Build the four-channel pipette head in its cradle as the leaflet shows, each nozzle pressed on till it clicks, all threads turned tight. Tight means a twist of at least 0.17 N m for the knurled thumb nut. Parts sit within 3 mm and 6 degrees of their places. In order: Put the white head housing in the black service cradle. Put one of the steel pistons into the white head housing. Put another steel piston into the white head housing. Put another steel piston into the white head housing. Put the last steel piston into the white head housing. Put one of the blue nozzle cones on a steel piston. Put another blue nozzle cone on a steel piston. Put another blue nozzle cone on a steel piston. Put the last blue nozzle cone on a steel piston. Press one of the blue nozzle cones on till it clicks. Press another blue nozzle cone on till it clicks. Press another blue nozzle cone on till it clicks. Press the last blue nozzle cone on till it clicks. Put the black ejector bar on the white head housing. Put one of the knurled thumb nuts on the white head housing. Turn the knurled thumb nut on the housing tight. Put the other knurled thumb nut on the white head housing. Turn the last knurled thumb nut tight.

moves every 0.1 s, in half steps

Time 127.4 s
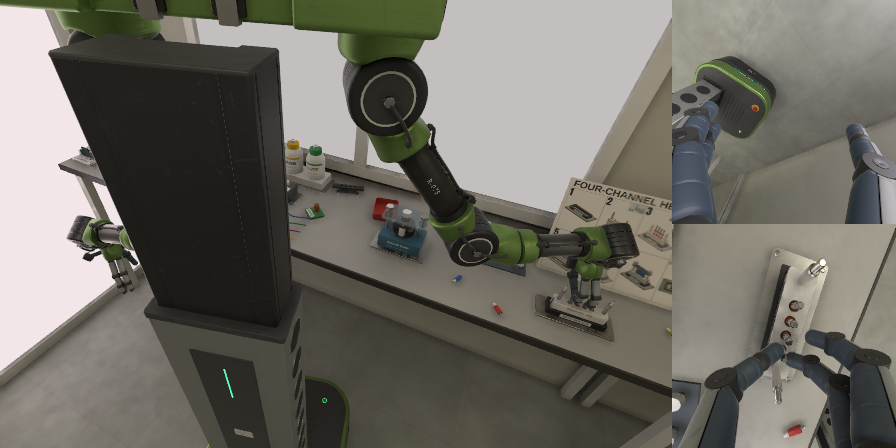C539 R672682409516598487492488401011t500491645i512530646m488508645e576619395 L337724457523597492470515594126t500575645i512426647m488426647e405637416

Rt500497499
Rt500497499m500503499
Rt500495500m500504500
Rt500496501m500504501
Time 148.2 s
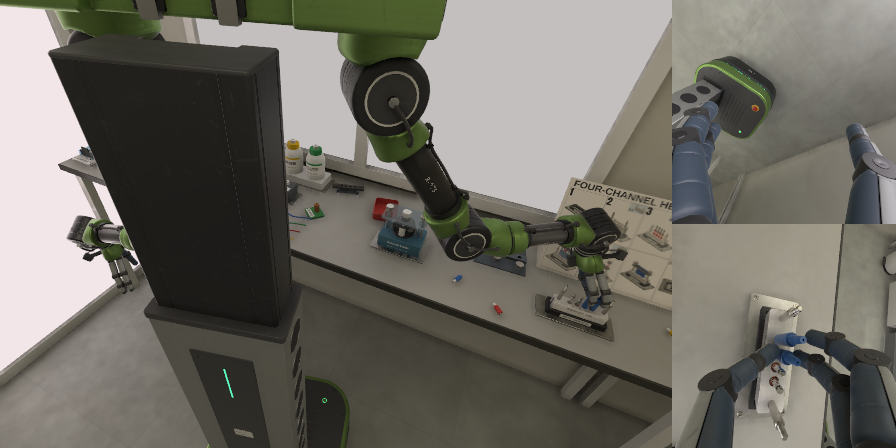C539 R680680406532586460479465409019t500486644i512530646m488515648e573621400 L337724457523597492470515594126t500575645i512426647m488426647e405637416

Rt500495500m500503500
Rt500495501m500502500
hold
Rm500501499
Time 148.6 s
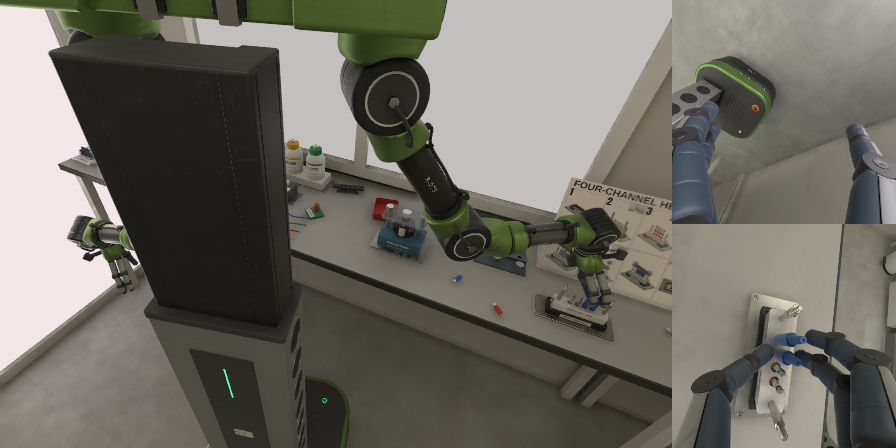C539 R680680406532586460479465409025t500481645i512530646m488517647e573621400 L337724457523597492470515594126t500575645i512426647m488426647e405637416

hold
hold
R497474498
R498450499
R497422500
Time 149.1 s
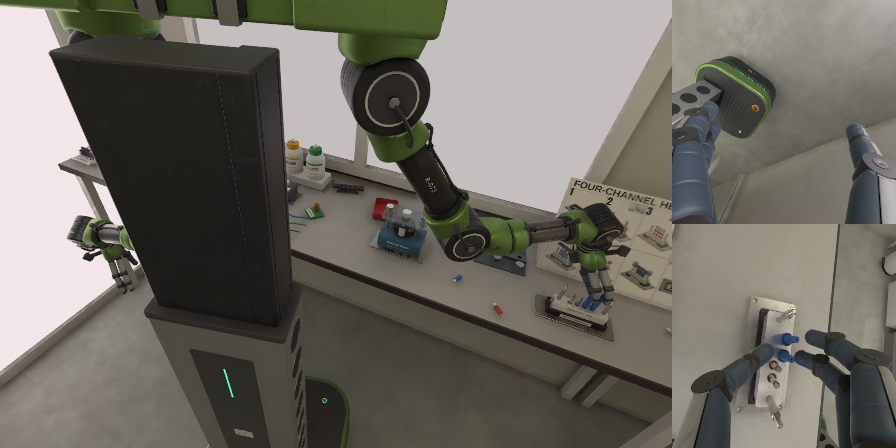C539 R680675406532586460479465409025t500481645i512530646m488518647e573621400 L337724457523597492470515594126t500575645i512426647m488426647e405637416

R495414506
R485420531500496500500
R472440559501490498500
R459472589501486498500
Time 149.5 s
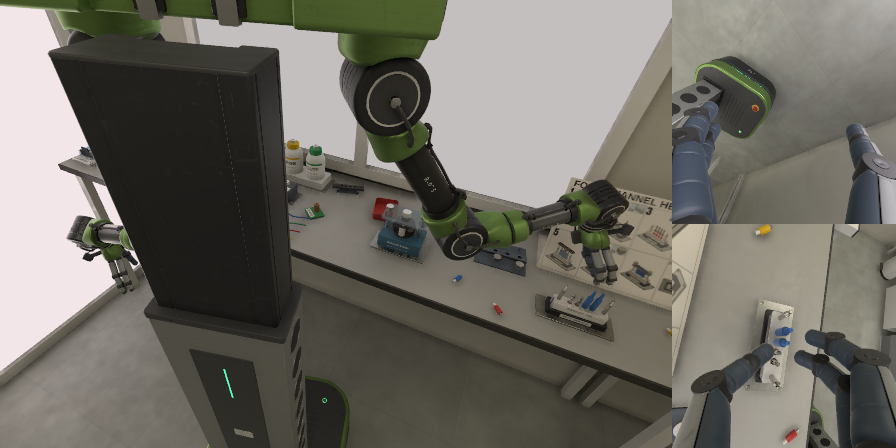C539 R677663413534586462482466408025t500481645i512530646m488518647e572621401 L337724456523597492470515594126t500575645i512426647m488426647e405637416

R453500604502482497500
R450518615504482498500
R449524616504480498500
R449524616504482498500
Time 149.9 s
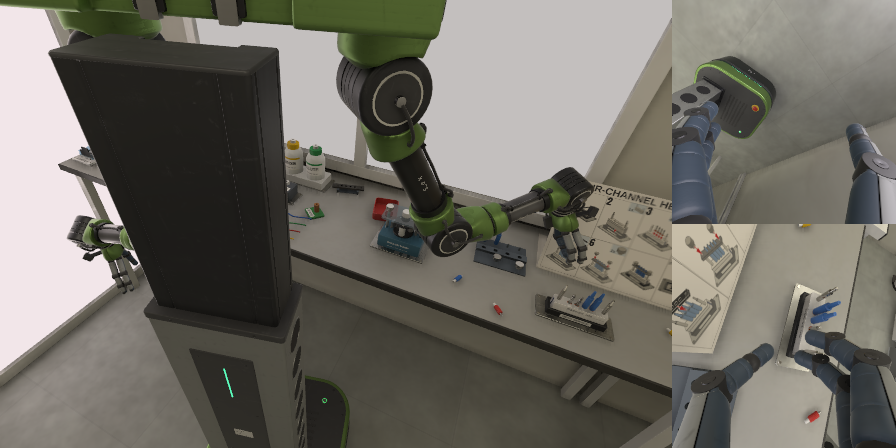C539 R669665433539586467492467406025t500481645i512530646m488518647e566624406 L337724457523597492470515594126t500575645i512426647m488426647e405637416

R448526614503480500500
R448524614504480498500
R447526615504480498500
R449526616504482498500
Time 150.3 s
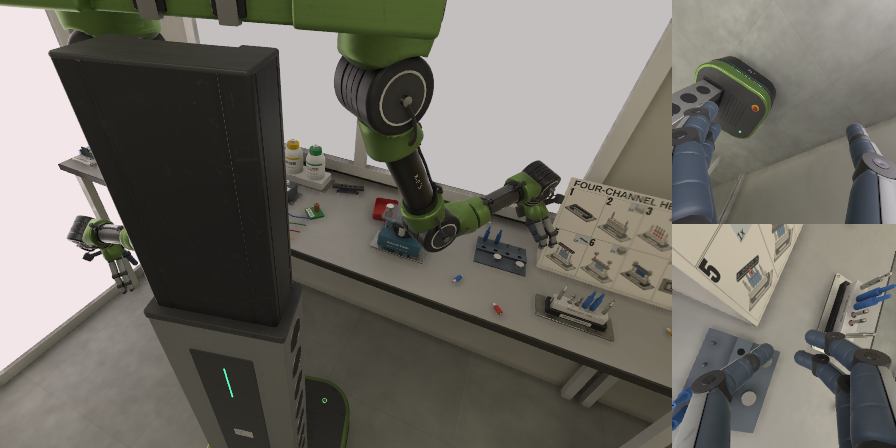C539 R660670454543586473502469405025t500481645i512530646m488518647e561626412 L337724457523597492470515594126t500575645i512426647m488426647e405637416

R449526616504482498500
R450524615506480499500
R451524610506480499500
R459520596503484500500
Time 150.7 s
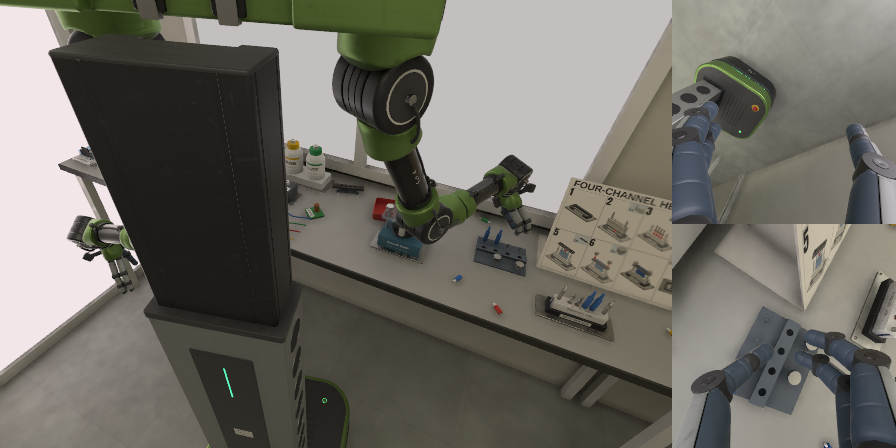C539 R652675474547586480513471405025t500481645i512530646m488518647e558626418 L337724457523597492470515594126t500575645i512426647m488426647e405637416

R466516577503488500500
R478508546503492500500
hold
hold
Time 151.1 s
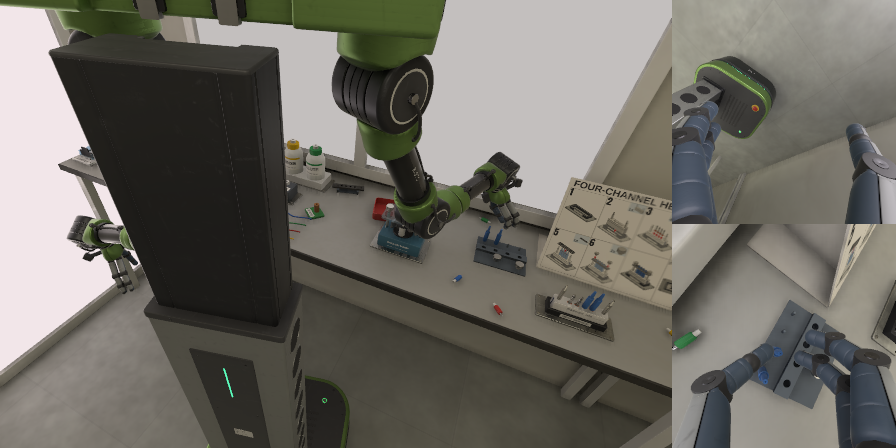C539 R648676483548586483517472406025t500481645i512530646m488518647e557625421 L337724457523597492470515594126t500575645i512426647m488426647e405637416

hold
hold
hold
R501520498
R501540498
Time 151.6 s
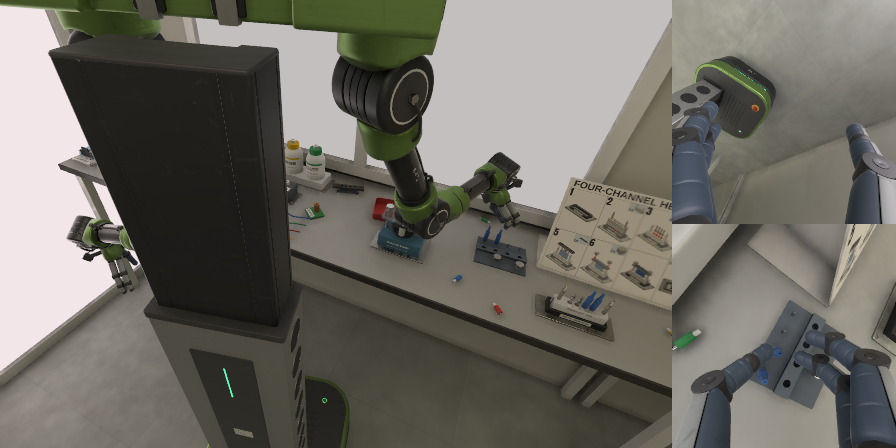C539 R649677482548586483517472406025t500481645i512530646m488518647e557625421 L337724457523597492470515594126t500575645i512426647m488426647e405637416

R500558497
R500560497
R500552497
R500540497
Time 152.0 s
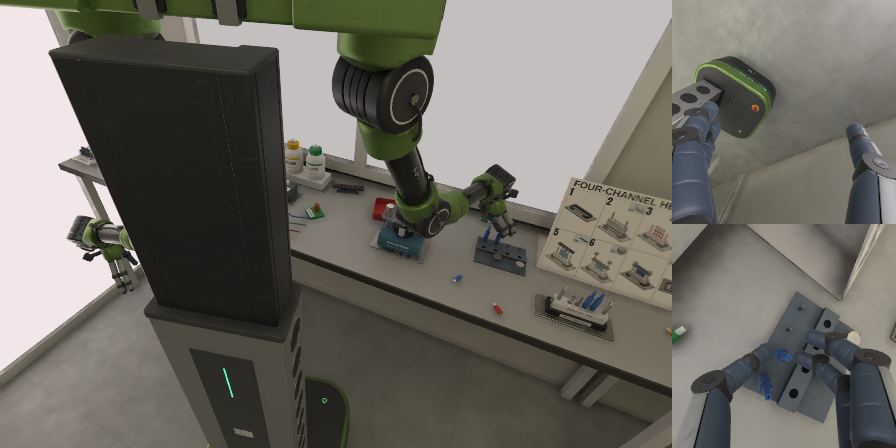C539 R649687482548586483517472406025t500481645i512530646m488518647e558624422 L337724457523597492470515594126t500575645i512426647m488426647e405637416

R500524497
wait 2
R498498499
hold
Rt500503501m500497501
hold
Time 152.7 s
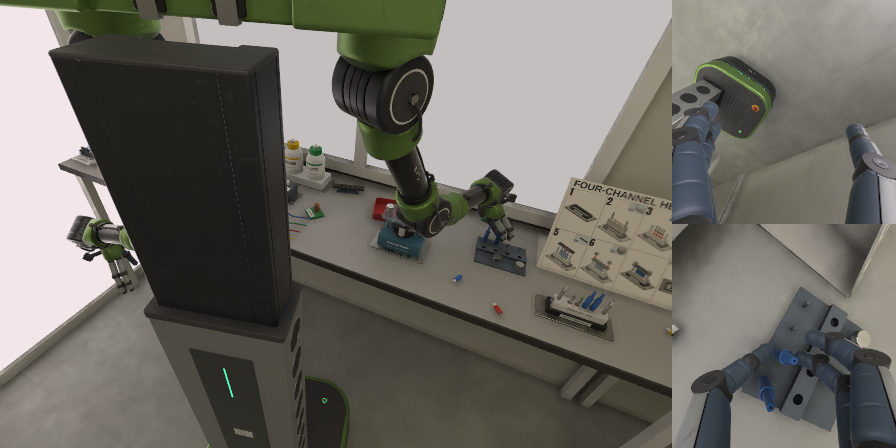C539 R649691482548586483517472406025t500481645i512530646m488517647e558624422 L337724457523597492470515594126t500575645i512426647m488426647e405637416

Rt500504500
Rt500505500m500496500
Rm500496499
Rm500495499
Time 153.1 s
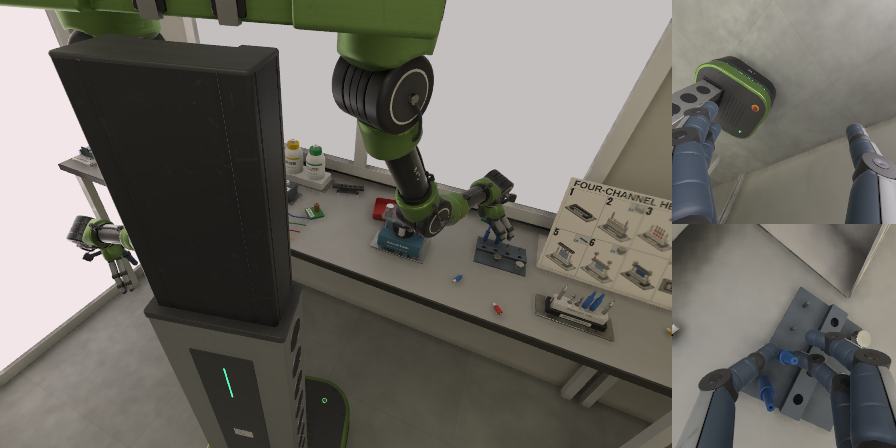C539 R649691482548586483517472406018t500486646i512530646m488513648e558624422 L337724457523597492470515594126t500575645i512426647m488426647e405637416

Rm500495499
Rt500503498
hold
Rt500504497
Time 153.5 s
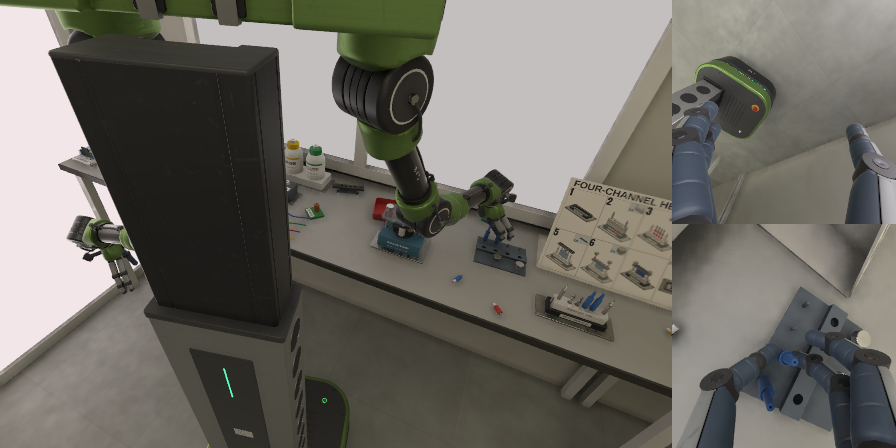C539 R649691482548586483517472406016t500487645i512530646m488512648e558624422 L337724457523597492470515594126t500575645i512426647m488426647e405637416

Rt500504498
Rt500504499
hold
hold
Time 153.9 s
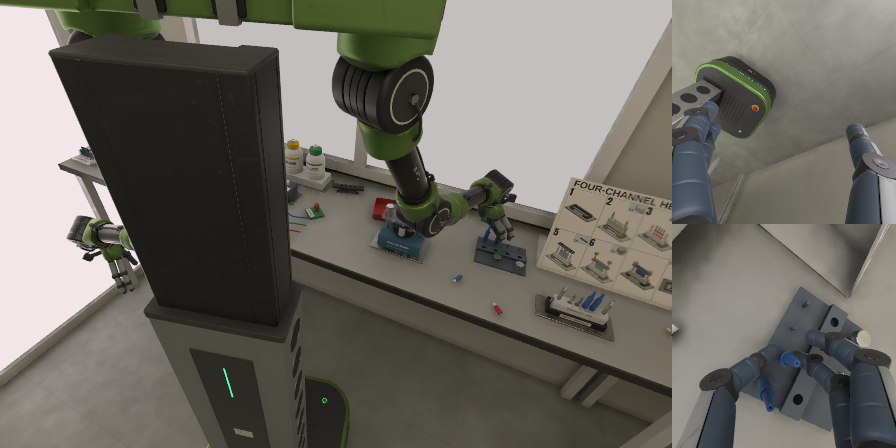C539 R649691482548586483517472406016t500488645i512530646m488513648e558624422 L337724457523597492470515594126t500575645i512426647m488426647e405637416

R498474499
R501450496
R503424485500502500500
R511414468498504499500
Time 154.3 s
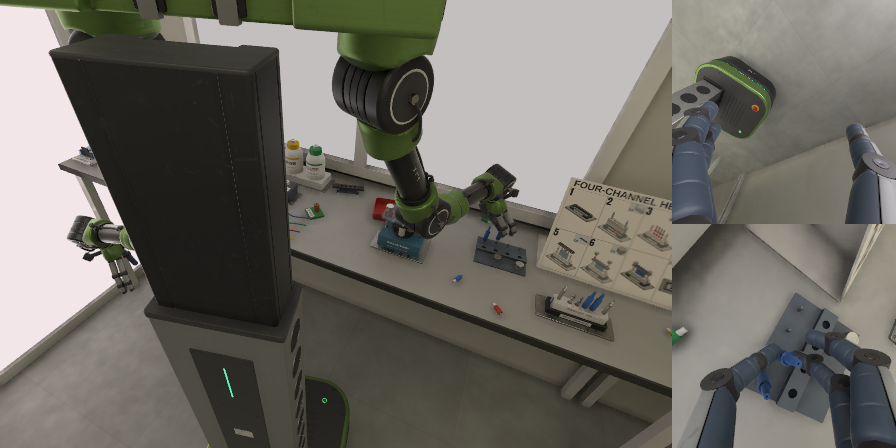C539 R649686482548586483517472406015t500488645i512530646m488513648e558625421 L337724457523597492470515594126t500575645i512426647m488426647e405637416

R521422438497510500500
R531438411497514500500
R538456391496518502500
R543464385496520502500
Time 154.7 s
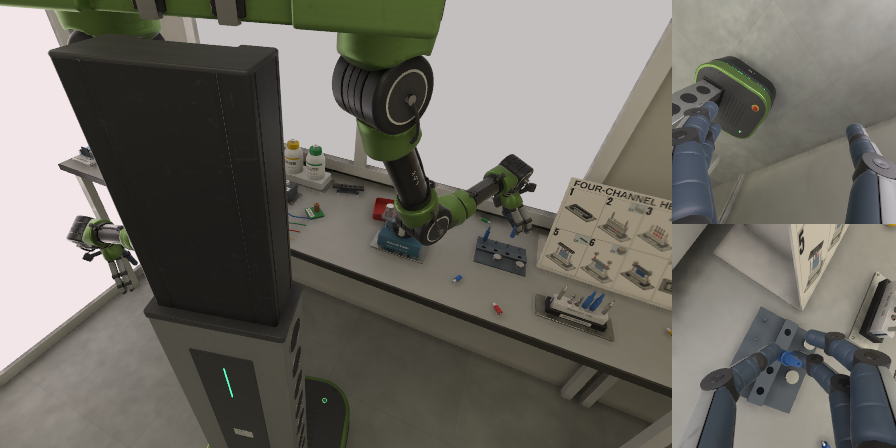C539 R654672468546586479511471405015t500488645i512530646m488513648e558626416 L337724457523597492470515594126t500575645i512426647m488426647e405637416

R545466382496522502500
R543468380497522500500
R542468379497520500500
R542468379497520500500
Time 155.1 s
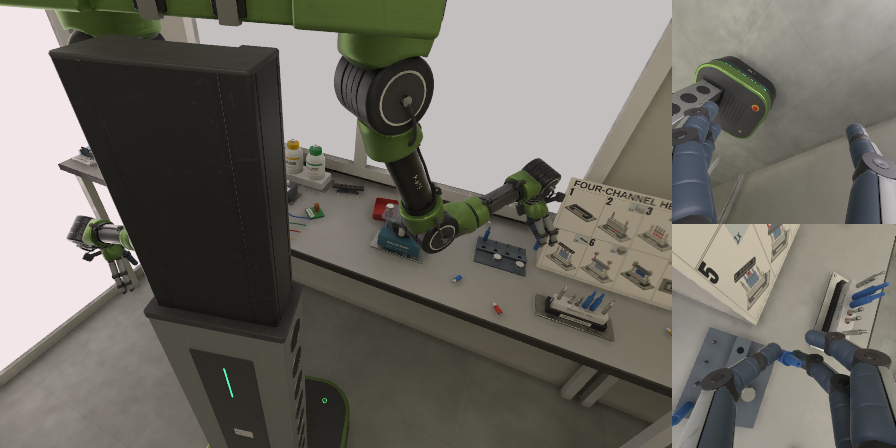C539 R661667448542586472499470405015t500489645i512530646m488513648e560626410 L337724457523597492470515594126t500575645i512426647m488426647e405637416

R543468380496520502500
R543468380496520502500
R543468380496520502500
R542472382497520500500
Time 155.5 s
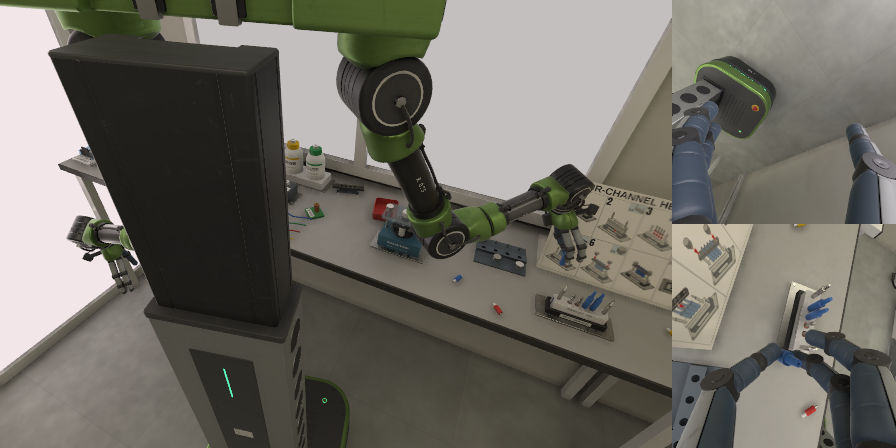C539 R669661427537586466488468406015t500489645i512530646m488513648e565625405 L337724457523597492470515594126t500575645i512426647m488426647e405637416

R540492388497520500500
R536516400497516500500
R524540431497512500500
R510548463
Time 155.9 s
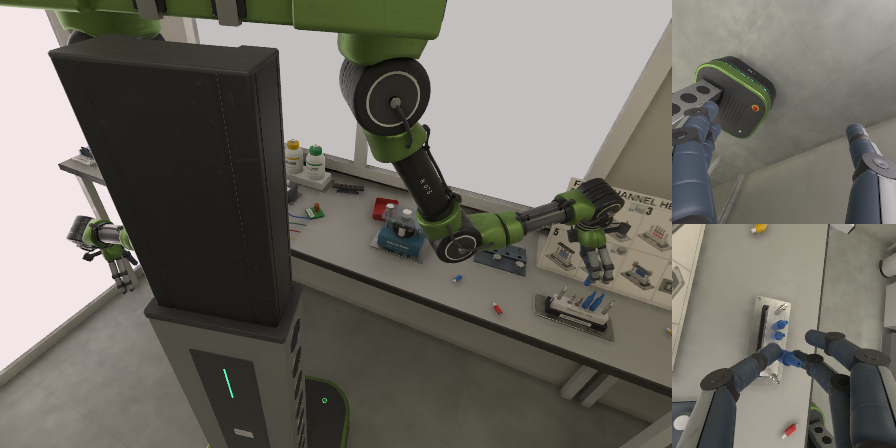C539 R675663409533586461478466408015t500489645i512530646m488513648e569623400 L337724457523597492470515594126t500575645i512426647m488426647e405637416

R501536488
hold
hold
hold
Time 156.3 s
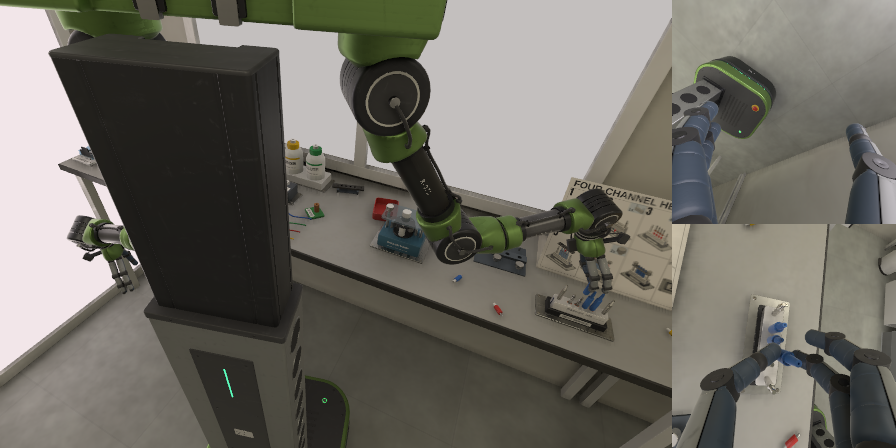C539 R676668408533586460477466409015t500489645i512530646m488513648e569623400 L337724457523597492470515594126t500575645i512426647m488426647e405637416

hold
R498504499500500503500
R500510500499500504500
R501516498498500506500
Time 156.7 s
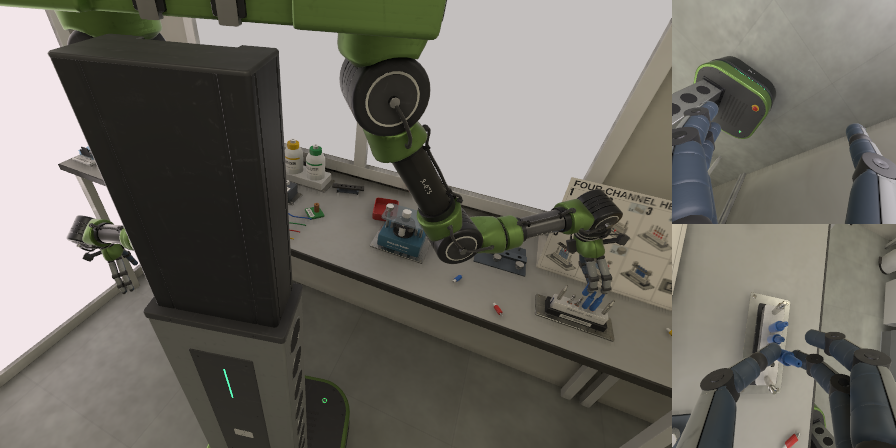C539 R676669408531586460478465409015t500489645i512530646m488513648e570623400 L337724457523597492470515594126t500575645i512426647m488426647e405637416

R501518498
R500522500
R498526499
R498530499
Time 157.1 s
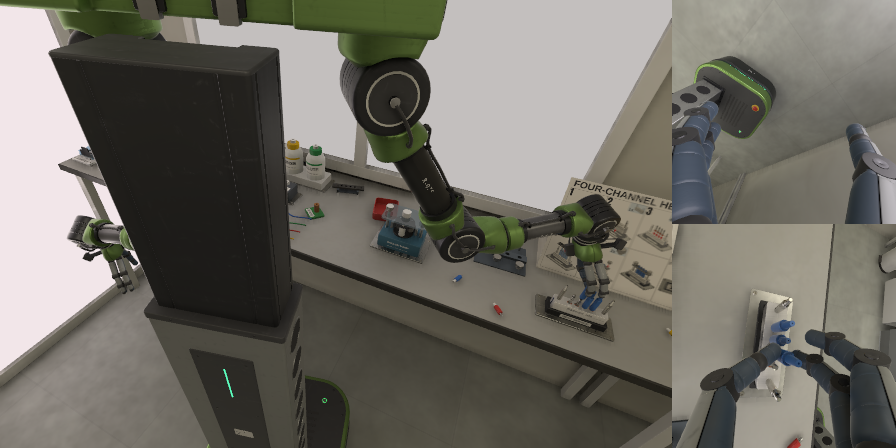C539 R676673408530586459478464409015t500489645i512530646m488513648e571622400 L337724457523597492470515594126t500575645i512426647m488426647e405637416

R497532498
R497534498
R497534498
R498522499
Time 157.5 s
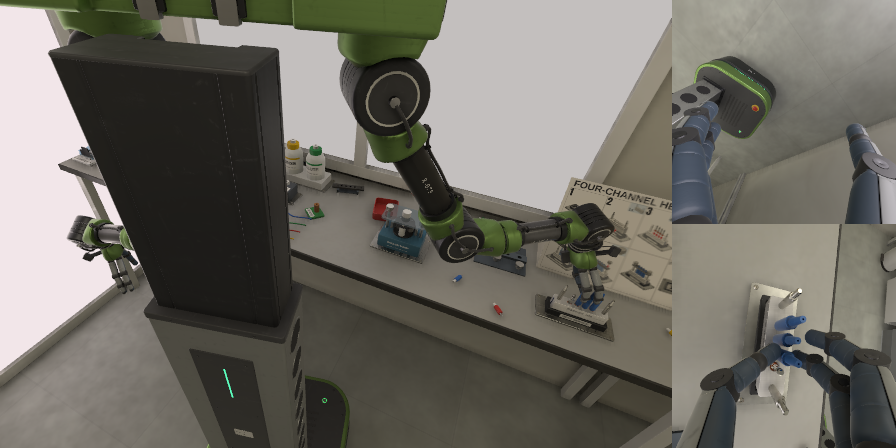C539 R676680408530586459478464409015t500489645i512530646m488513648e570623400 L337724457523597492470515594126t500575645i512426647m488426647e405637416

R498510499
hold
hold
Rt500496499m500504500
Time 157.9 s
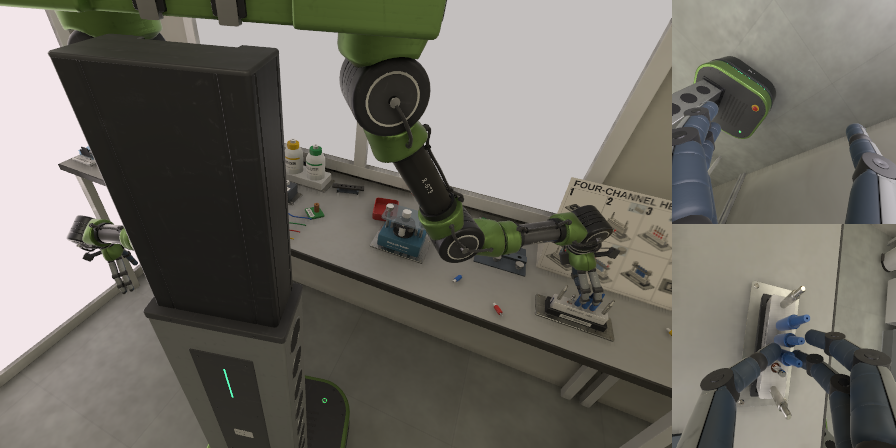C539 R676680408530586459478464409015t500489645i512530646m488513648e570623400 L337724457523597492470515594126t500575645i512426647m488426647e405637416

Rt500497499m500503499
Rt500497499
Rt500495500m500503500
Rt500495501m500502500
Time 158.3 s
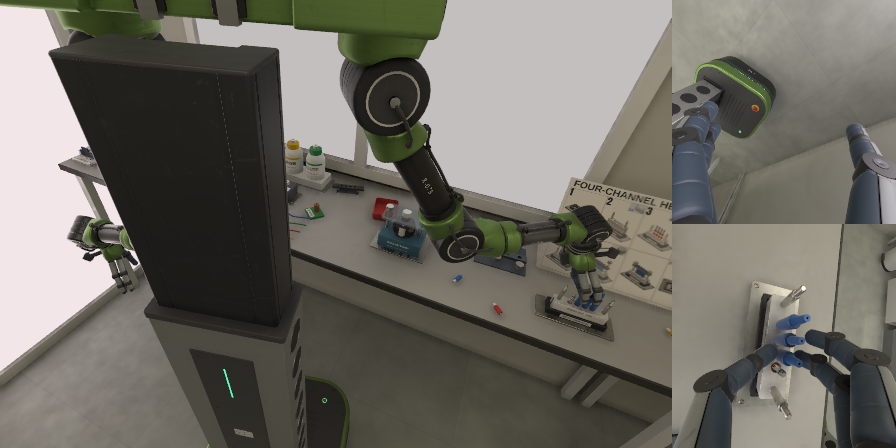C539 R676680408530586459478464409022t500484644i512530646m488516647e570623400 L337724457523597492470515594126t500575645i512426647m488426647e405637416

hold
hold
Rm500501499
hold
hold
Rt500500501
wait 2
R500474497
R498448499
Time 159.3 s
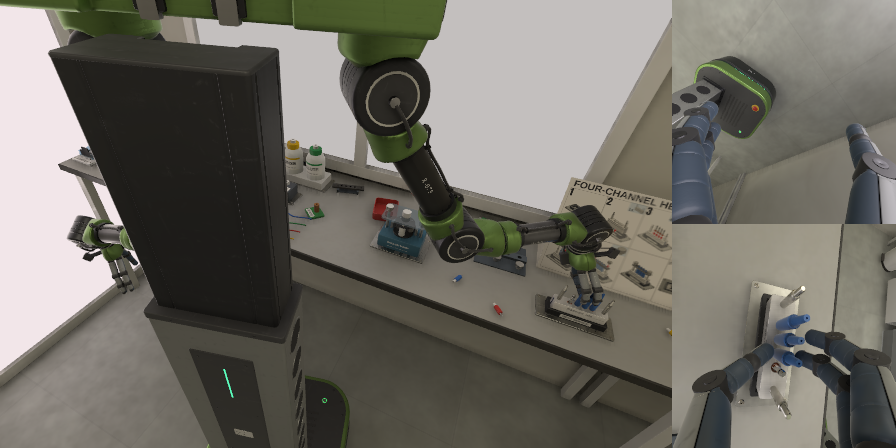C539 R676680408530586459479464409026t500481646i512530646m488518646e570623400 L337724457523597492470515594126t500575645i512426647m488426647e405637416

R497420500
R494412508500498500500
R482420534503492500500
R467442565503486500500
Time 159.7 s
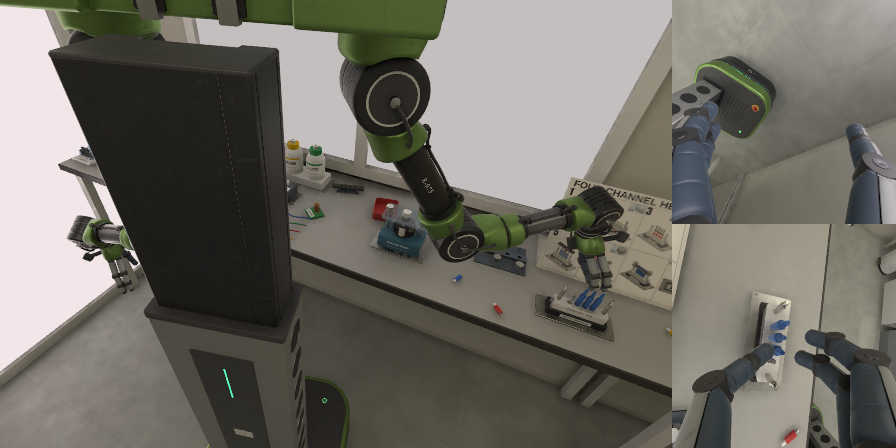C539 R675666410531586460480465409026t500481646i512530646m488518646e570623401 L337724457523597492470515594126t500575645i512426647m488426647e405637416

R451476593503478500500
R445502608501476498500
R442520616502474497500
R441524618502474497500
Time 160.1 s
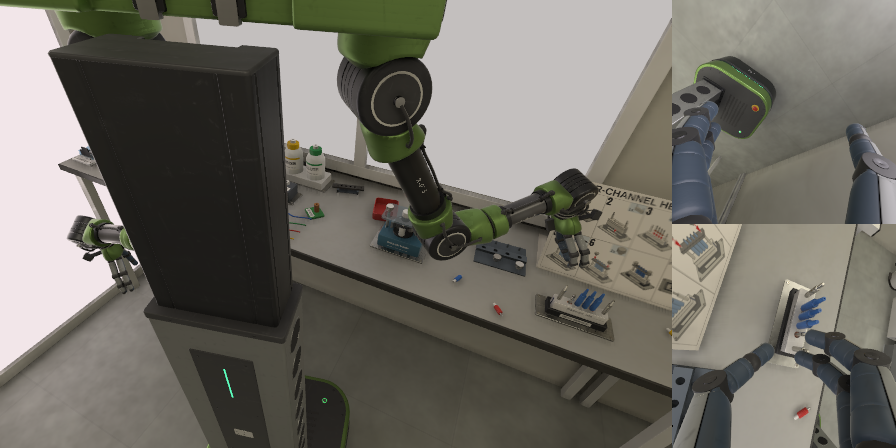C539 R667664428537586466492466406026t500481646i512530646m488518646e564626405 L337724457523597492470515594126t500575645i512426647m488426647e405637416

R442526616504472498500
R442524616504472498500
R442524616506472499500
R441524618507474498500
